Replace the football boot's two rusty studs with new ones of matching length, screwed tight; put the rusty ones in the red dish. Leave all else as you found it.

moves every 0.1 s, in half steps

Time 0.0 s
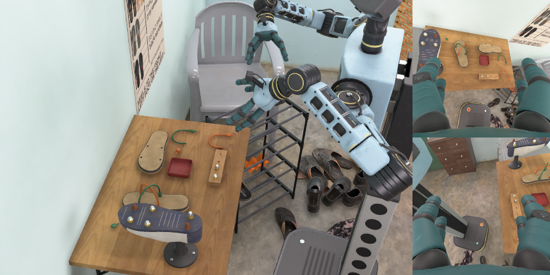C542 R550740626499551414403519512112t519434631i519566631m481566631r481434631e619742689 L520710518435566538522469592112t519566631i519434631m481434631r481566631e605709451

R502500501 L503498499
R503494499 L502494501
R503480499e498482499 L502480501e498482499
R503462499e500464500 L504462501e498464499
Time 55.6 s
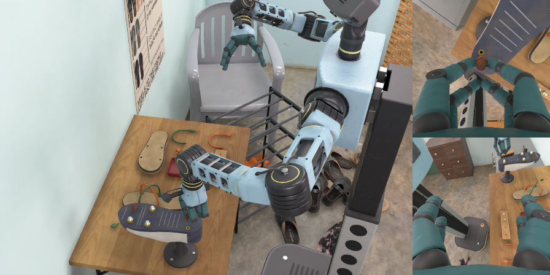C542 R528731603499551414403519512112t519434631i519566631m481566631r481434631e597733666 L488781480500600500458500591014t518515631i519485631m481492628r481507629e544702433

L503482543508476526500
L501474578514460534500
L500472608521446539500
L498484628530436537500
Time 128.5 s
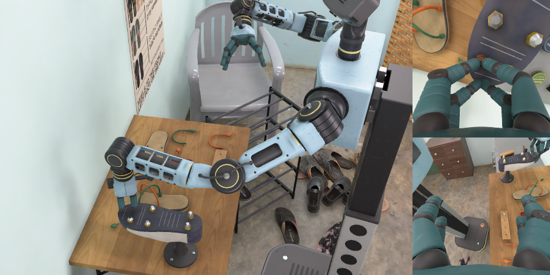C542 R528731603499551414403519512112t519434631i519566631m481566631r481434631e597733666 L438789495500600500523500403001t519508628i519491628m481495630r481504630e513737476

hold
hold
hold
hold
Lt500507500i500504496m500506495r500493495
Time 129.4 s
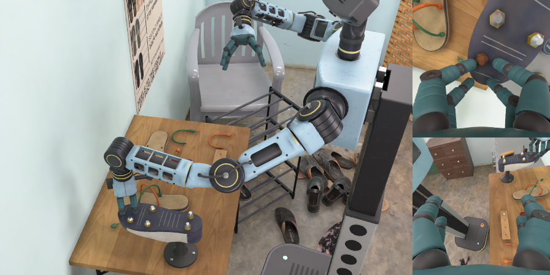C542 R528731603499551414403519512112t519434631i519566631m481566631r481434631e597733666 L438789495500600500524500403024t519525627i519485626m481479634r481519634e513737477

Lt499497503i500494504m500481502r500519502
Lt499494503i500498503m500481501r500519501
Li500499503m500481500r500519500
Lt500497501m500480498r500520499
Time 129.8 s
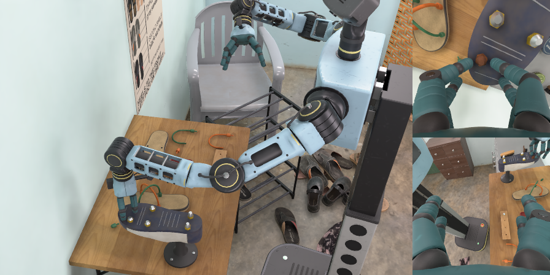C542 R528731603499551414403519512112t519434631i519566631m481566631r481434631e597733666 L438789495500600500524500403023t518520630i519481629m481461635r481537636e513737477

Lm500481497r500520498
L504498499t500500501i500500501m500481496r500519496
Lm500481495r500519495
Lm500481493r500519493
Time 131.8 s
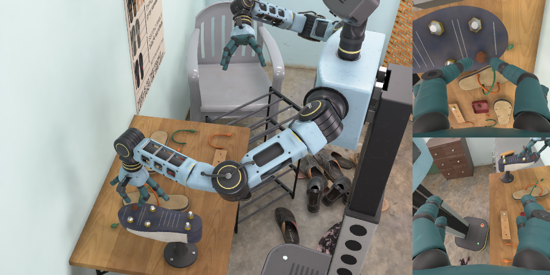C542 R528731603499551414403519512112t519434631i519566631m481566631r481434631e597733666 L445786501499600500406500534023t518520631i519480631m481409616r481590617e515733468

L522498484501650498500
L519498481500650500500m500498498
L514500477500650500500m500498498r500501499
L510498476500648500500m500498498r500502498e503492484
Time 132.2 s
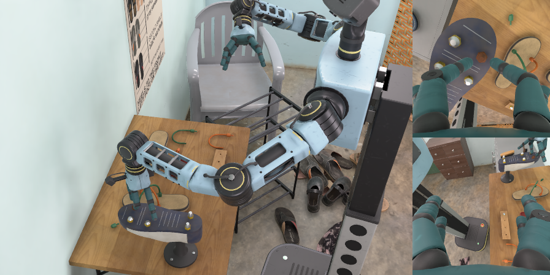C542 R528731603499551414403519512112t519434631i519566631m481566631r481434631e597733666 L447786498500600500463500593023t518520631i519480631m481407614r481592615e516731463

L504498476501648498500
L499498477500650500500m500499499r500502498
L495498477500650500500
L490502480500650500500
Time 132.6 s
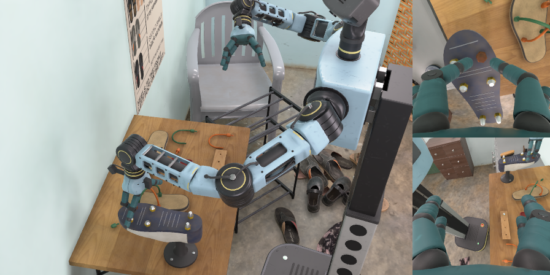C542 R528731603499551414403519512112t519434631i519566631m481566631r481434631e597733666 L447786494500600500553500585023t518520631i519480631m481406613r481594613e517730461

L487510483500650500500
L484518486500650500500
L480520491500650500500
L483518494500626500500
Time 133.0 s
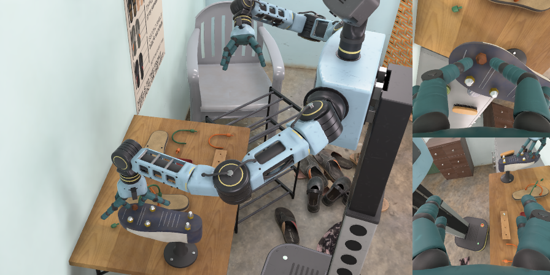C542 R528731603499551414403519513112t519434631i519566631m481566631r481434631e597733666 L444789492500600500598499519023t518520631i519480631m481406613r481594613e515728463

L490510499499580502500
L498504499499540502500
hold
hold
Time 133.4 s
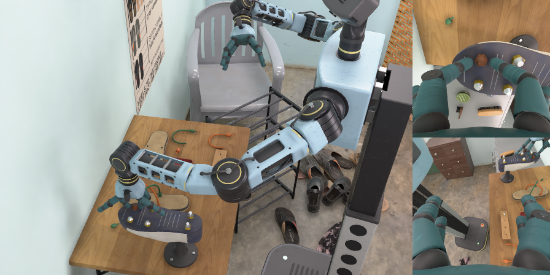C542 R528731603499551414403519512112t519434631i519566631m481566631r481434631e597733666 L443790492500600500600500493023t518520631i519480631m481406613r481594613e515728464

hold
hold
Lt500492500i500504501
Li500505501
Lt500491500i500505500
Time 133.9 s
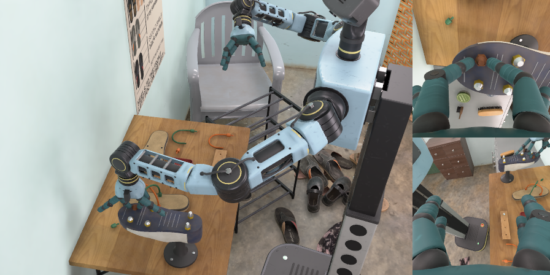C542 R528731603499551414403519512112t519434631i519566631m481566631r481434631e597733666 L443790492500600500600500493017t518515632i519483631m481406613r481594613e515728464

Lt500490499i500507499
Lt500489498i500508498
Lt500490497
hold
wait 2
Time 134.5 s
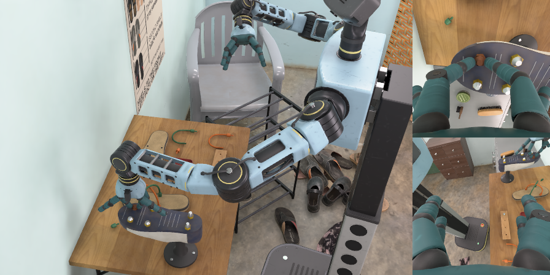C542 R528731603499551414403519512112t519434631i519566631m481566631r481434631e597733666 L443789492500600500600500493012t518512633i519484632m481406613r481594613e515728464

L506500500500450500500
L516500503500400500500
L521502507500360500500
L522502511500346500500
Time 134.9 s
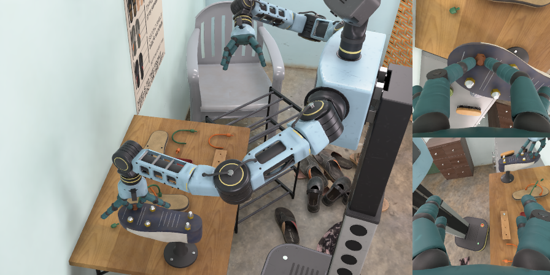C542 R528731603499551414403519512112t519434631i519566631m481566631r481434631e597733666 L445789492500600500595500533012t518512633i519484632m481406613r481594613e516729463

L520502515500340500500e509518497
L515502520500338500500
L510502522500338500500
L505502523500338500500
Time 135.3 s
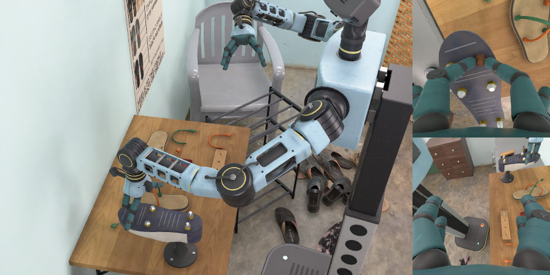C542 R528731603499551414403519512112t519434631i519566631m481566631r481434631e597733666 L447789495500600500545500589011t518512632i519484632m481406613r481594613e517731462

L501502522500338500500
L497504522500338500500
L491504520500338500500
L488504517500338500500
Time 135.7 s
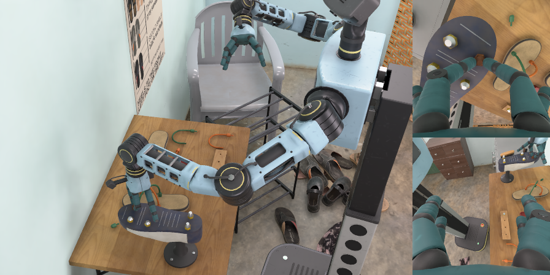C542 R528731603499551414403519512112t519434631i519566631m481566631r481434631e597733666 L447789499499600500449500586009t518510632i519485632m481406613r481594613e516733465

L484504511501338498500
L480504508501338498500e488514542
L480504504501338498500e487514544
L480504497500338500500
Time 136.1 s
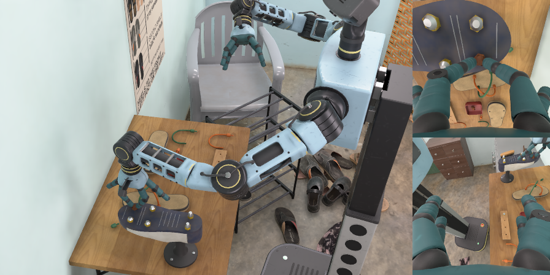C542 R528731603499551414403519512112t519434631i519566631m481566631r481434631e597733666 L443789501500600500401500514008t518509631i519486631m481406613r481594613e514735471

L481504494500338500500
L483504488500338500500
L484504484500338500500
L488506479500338500500
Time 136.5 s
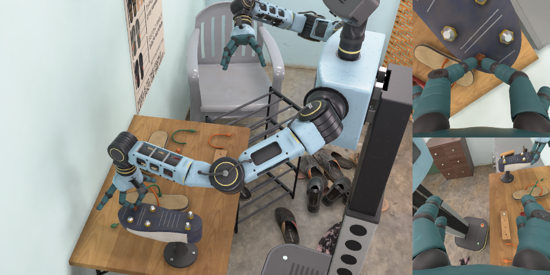C542 R528731603499551414403519512112t519434631i519566631m481566631r481434631e597733666 L440789500500600500427500432004t518507631i519487631m481406613r481594613e513735475

L492506479500338500500
L497506476502338501500
L502506475502338501500
L508506477502340501500e509520503
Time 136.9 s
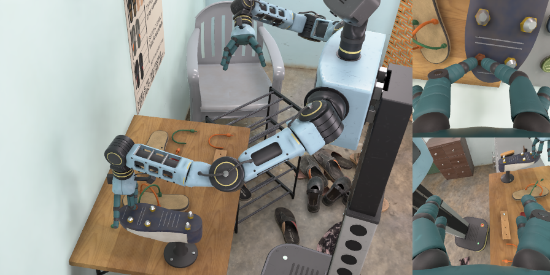C542 R528731603499551414403519512112t519434631i519566631m481566631r481434631e597733666 L438789496500600500507500400004t518507631i519487631m481406613r481594613e513736476

L513506479500340500500
L516506482500346500500
L515506488500388500500
L508506494500434500500
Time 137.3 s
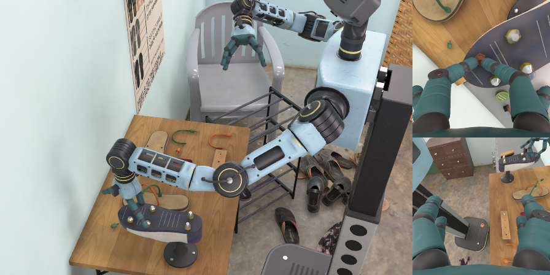C542 R528731603499551414403519512112t519434631i519566631m481566631r481434631e597733666 L440789493500600500578500437004t518507631i519487631m481406613r481594613e515739475

hold
hold
hold
hold
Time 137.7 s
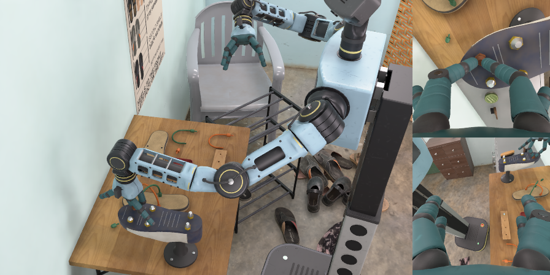C542 R528731603499551414403519512112t519434631i519566631m481566631r481434631e597733666 L441789492500600500585500447004t518508631i519488631m481406613r481594613e515740476

hold
Lt500506499i500496500
Lt500505498i500496499
L502506501t500505498
Lt500506499i500496500
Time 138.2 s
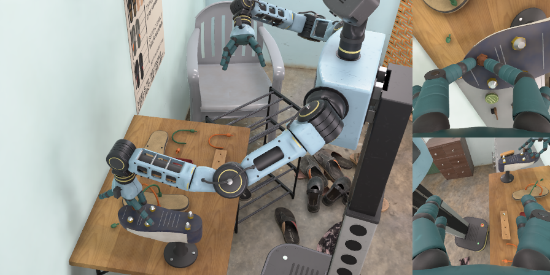C542 R527731603499551414403519513112t519434631i519566631m481566631r481434631e597733666 L440789493500600500585500447011t518511628i519484630m481406613r481594613e515740476

Lt500509501i500495501
Lt500513503
Lt500515504
Lt500505502i500499500
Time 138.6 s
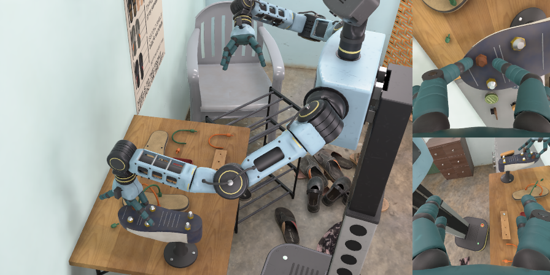C542 R528731603499551414403519513112t519434631i519566631m481566631r481434631e597733666 L440790492500600500585500447029t518525631i519480631m481406613r481594613e515740475

Lt500498501
Lt500494500
hold
hold
hold
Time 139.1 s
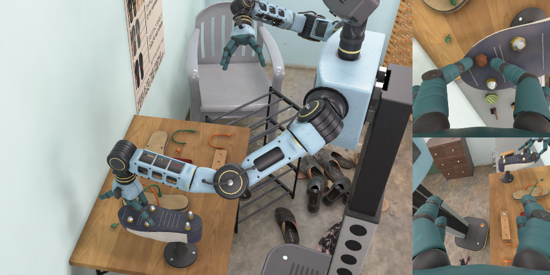C542 R528731603499551414403519512112t519434631i519566631m481566631r481434631e597733666 L440790493500600500585500447024t518521631i519480631m481406613r481594613e515740475

L496498505500550500500
L492496512500600500500
L490496518500638500500
L491494522500652500500
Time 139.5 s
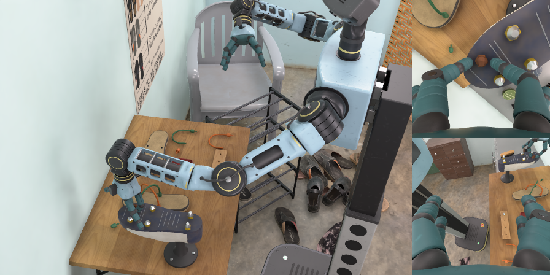C542 R528731603499551414403519513112t519434631i519566631m481566631r481434631e597733666 L439789494500600500556500417024t518520631i519480631m481406613r481594613e514738476

L496496524500656500500
L501496523502658501500
L507498523502658501500
L513498523500660500500e501498498
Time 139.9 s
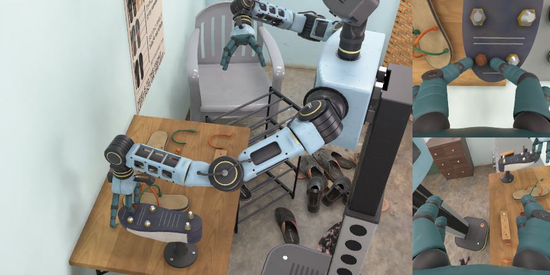C542 R528731603499551414403519512112t519434631i519566631m481566631r481434631e597733666 L438789498500600500473500404024t518520631i519480631m481406613r481595613e512735476

L518498521500660500500e502500494
L522498516500660500500e504502487
L526498511500658500500
L527500507500658500500
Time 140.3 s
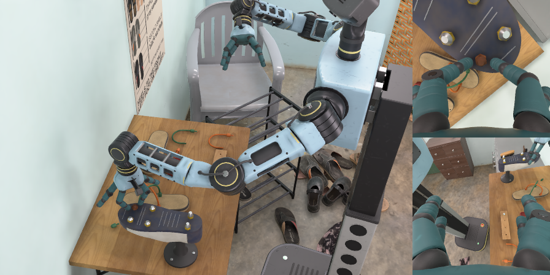C542 R528731603499551414403519512112t519434631i519566631m481566631r481434631e597733666 L441789501500600500408500461024t518520631i519480631m481406613r481594613e513735474

L529500501500658500500
L528500497500658500500
L527498490501658498500
L524498485501660498500
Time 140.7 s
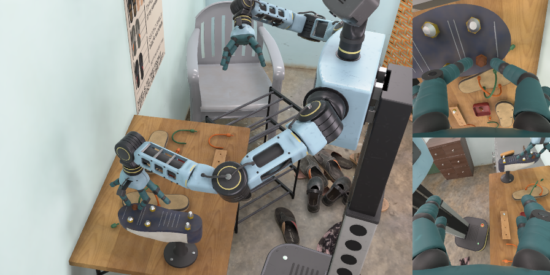C542 R528731603499551414403519512112t519434631i519566631m481566631r481434631e597733666 L445789501499600499407500536024t518520631i519480631m481406613r481595613e515734468

L519498481501660498500
L516498478500660500500
L510498476500658500500
L504498474500658500500
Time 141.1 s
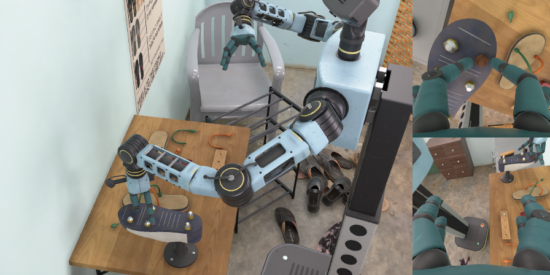C542 R528731603499551414403519512112t519434631i519566631m481566631r481434631e597733666 L447789498500600500470500595024t518520631i519480631m481406613r481594613e517732463

L500498475501658498500
L496500475501660498500
L489498477500660500500
L485500482500658500500
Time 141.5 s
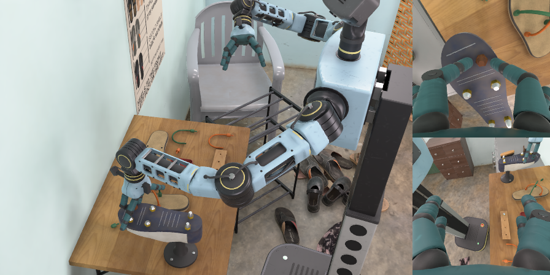C542 R528731603499551414403519512112t519434631i519566631m481566631r481434631e597733666 L447789494500600500555500584024t518520631i519480631m481406613r481594613e516729461

L481500487500658500500
L480502491500650500500
L485500495500610500500
L492500499499564502500
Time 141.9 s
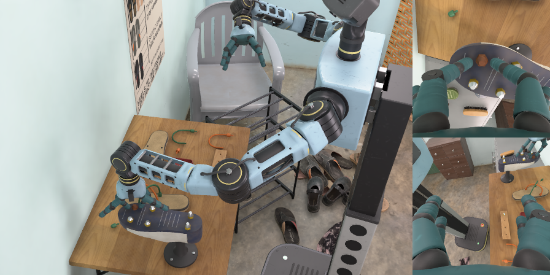C542 R528731603499551414403519513112t519434631i519566631m481566631r481434631e597733666 L443790492500600500600500507024t518520631i519480631m481406613r481594613e515728464

L500498500499526502500
hold
hold
hold
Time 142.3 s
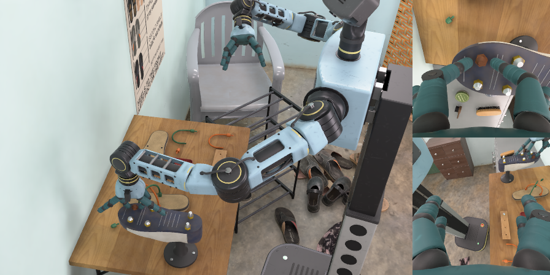C542 R528731603499551414403519512112t519434631i519566631m481566631r481434631e597733666 L443790492500600500600500495024t518520631i519480631m481406613r481594613e514728464

Lt500491500i500505500
hold
Lt500491500i500505500
L502498501t501490498i500506500
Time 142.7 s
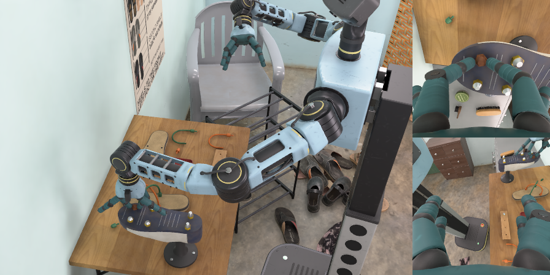C542 R528731603499551414403519512112t519434631i519566631m481566631r481434631e597733666 L443789492500600500600500495015t518514632i519484631m481406613r481594613e514728464

Lt501489497i500506499
Li500507499
hold
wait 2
L508500503500450500500e504510501
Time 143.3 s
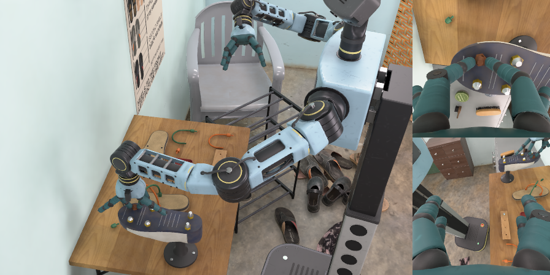C542 R528731603499551414403519512112t519434631i519566631m481566631r481434631e597733666 L443789492500600500600500495013t519513632i519484632m481406613r481594613e514728464

L516500503500400500500e508514494
L521502507500362500500
L522502511500346500500
L520502517500340500500
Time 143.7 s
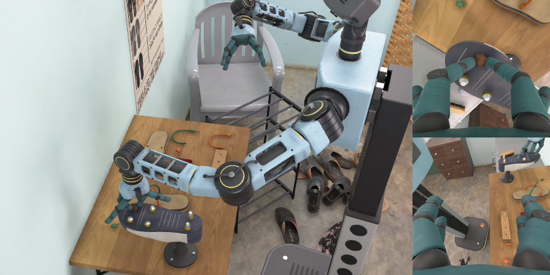C542 R528731603499551414403519512112t519434631i519566631m481566631r481434631e597733666 L445789492500600500590500544013t519513632i519484632m481406613r481594613e516730462

L515502520500338500500
L510502522500338500500
L505502523500338500500
L501502523500338500500
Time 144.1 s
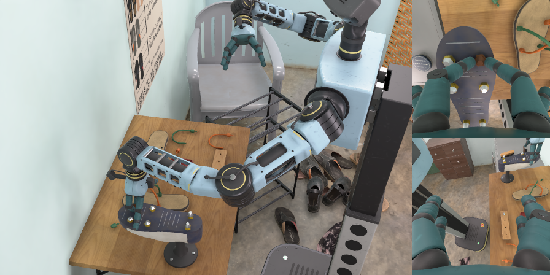C542 R528731603499551414403519512112t519434631i519566631m481566631r481434631e597733666 L448789496500600500522500598012t519512632i519484632m481406613r481594613e517731463

L495502522500338500500
L489502520500338500500e491518533
L486502516500338500500e490518537
L484502511500338500500e489516540
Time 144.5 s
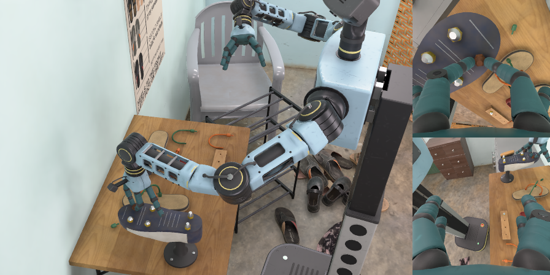C542 R528731603499551414403519512112t519434631i519566631m481566631r481434631e597733666 L446789500500600500430500571012t519511632i519483633m481406613r481594613e515734467

L481502506500338500500
L480502502500338500500
L480502497500338500500
L481504494500338500500
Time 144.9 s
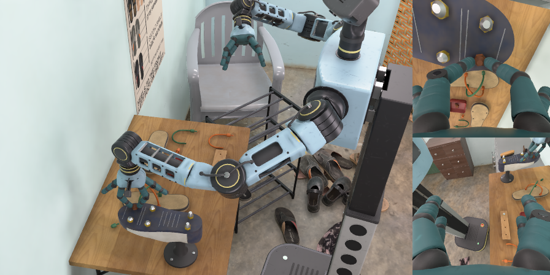C542 R528731603499551414403519512112t519434631i519566631m481566631r481434631e597733666 L442789501500600500401500490012t519511632i519483633m481406613r481594613e514735472

L483504488500338500500
L486504485500338500500
L490502480500338500500
L494502479500338500500
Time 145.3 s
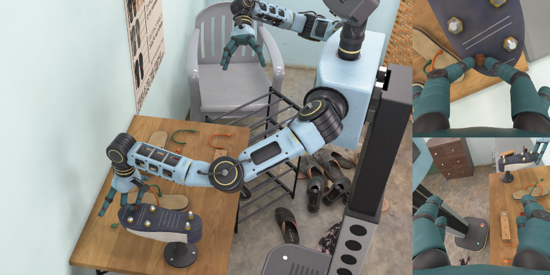C542 R528731603499551414403519512112t519434631i519566631m481566631r481434631e597733666 L439789499500600500437500423012t519511632i519483633m481406613r481594613e512735476

L499504477500338500500e502512513
L504504476500338500500
L509504478500338500500
L515504480500338500500
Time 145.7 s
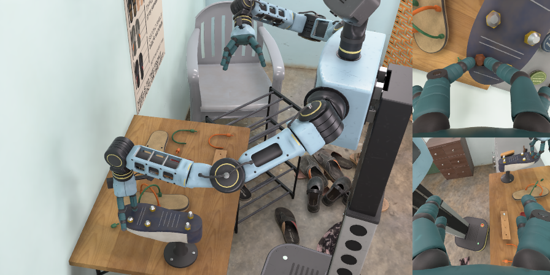C542 R528731603499551414403519512112t519434631i519566631m481566631r481434631e597733666 L439789495500600500531500405012t519511632i519484633m481406613r481595613e513737476

L516504482500348500500
L514504490500388500500
hold
L504504499499472502500
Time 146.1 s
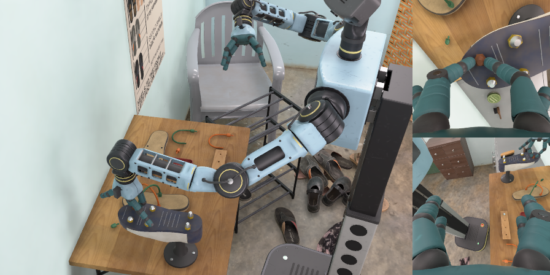C542 R528731603499551414403519512112t519434631i519566631m481566631r481434631e597733666 L441789492500600500584500445011t519511632i519484633m481406613r481594613e515739475

hold
hold
hold
hold
Lt500506499i500495500
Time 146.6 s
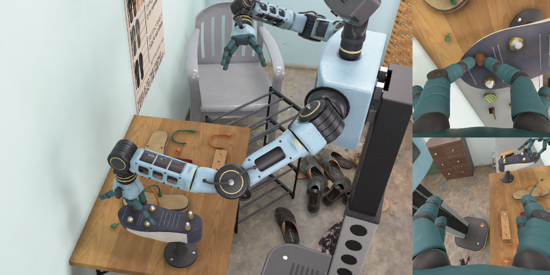C542 R528731603499551414403519512112t519434631i519566631m481566631r481434631e597733666 L441789492500600500586500449011t519511632i519484633m481406613r481594613e515740475

Lt500505498
Lt500505498
Lt500506498
Lt500509500i500501500
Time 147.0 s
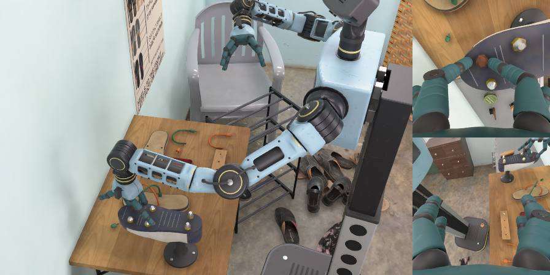C542 R527731603499551414403519513112t519434631i519566631m481566631r481434631e597733666 L440790493500600500586500449021t519517630i519480633m481406613r481594613e515740475

Lt500511502
Lt500503502
Lt500497501i500500499
hold
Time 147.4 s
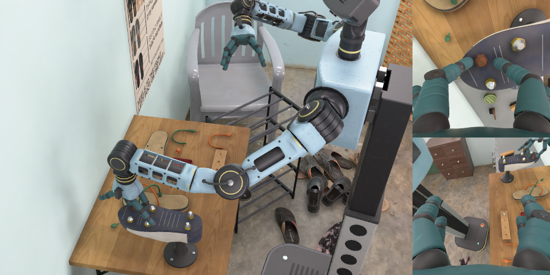C542 R528731603499551414403519513112t519434631i519566631m481566631r481434631e597733666 L441790492500600500586500449028t519525631i519481632m481406613r481594613e515740475

Lt500496500
hold
hold
L496496505500548500500
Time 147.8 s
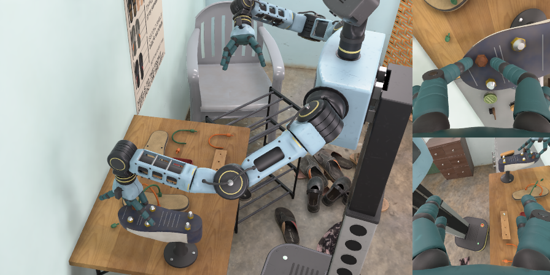C542 R528731603499551414403519512112t519434631i519566631m481566631r481434631e597733666 L441790492500600500586500448024t519520631i519480632m481406613r481594613e515740475

L492496512500596500500
L488494517500634500500
L491496520500648500500
L495496522500652500500e487486515
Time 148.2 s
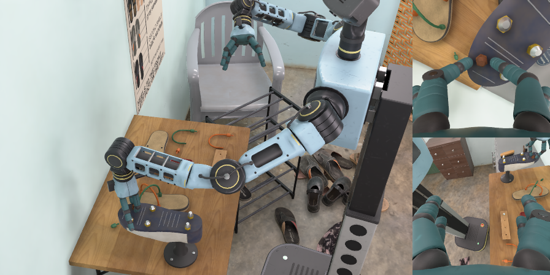C542 R528731603499551414403519512112t519434631i519566631m481566631r481434631e597733666 L438789495500600500531500405024t519520631i519480632m481406613r481594613e513737476

L501498523500654500500
L507498523500654500500
L511498523500654500500
L516498520500654500500
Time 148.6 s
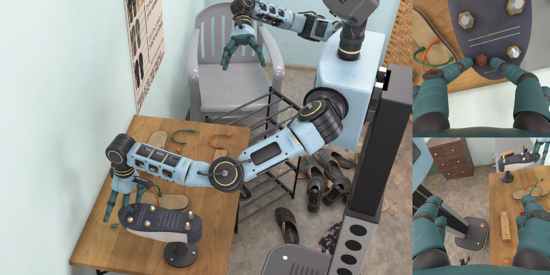C542 R528731603499551414403519512112t519434631i519566631m481566631r481434631e597733666 L439789499500600500448500414024t519520631i519480632m481406613r481595613e513736476

L520498517500654500500
L523498514500654500500
L527498509500654500500
L528498503500654500500
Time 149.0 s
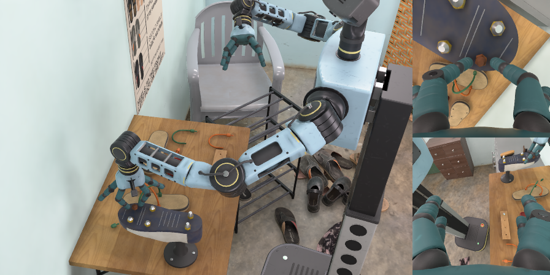C542 R528731603499551414403519512112t519434631i519566631m481566631r481434631e597733666 L442789501500600500404499473024t519520631i519480632m481406613r481595613e513735473

L528498499501654498500e510498476
L527500494501654498500e510498476
L525500487501654498500
L522500484500654500500
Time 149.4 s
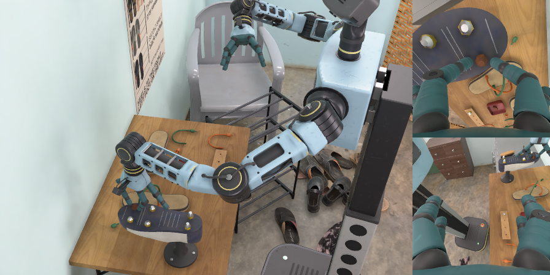C542 R528731603499551414403519512112t519434631i519566631m481566631r481434631e597733666 L446789500500600500423500564024t519520631i519480632m481406613r481594613e515734468

L517498480500654500500
L514498477500654500500
L508498475500654500500
L504498476500652500500
